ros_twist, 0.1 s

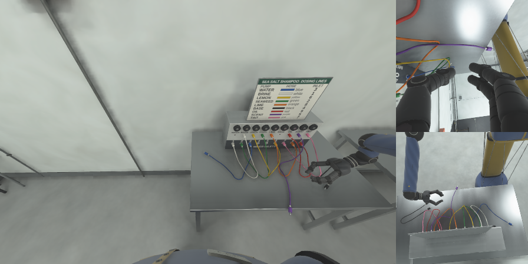R 538 -710 998, -7 80 -60, -99 4 17, 28, tips 0 -26 176, 15 25 178, -15 24 178. Base. Camera 138 -14 1744, 73 0 -68, -1 -100 -1

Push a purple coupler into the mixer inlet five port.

twist: {linear: {x: -0.120, y: 0.120, z: -0.038}, angular: {x: 0.03, y: -0.04, z: 0.65}}
gripper: {position: 0.028}
thumb: {thumb_x: 0.000, thumb_y: 0.000, thumb_z: 0.000}
index: {index_x: 0.000, index_y: 0.000, index_z: 0.000}
middle: {middle_x: 0.000, middle_y: 0.000, middle_z: 0.000}
cmd_vel: {linear: {x: 0.000, y: 0.000}, angular: {z: 0.00}}
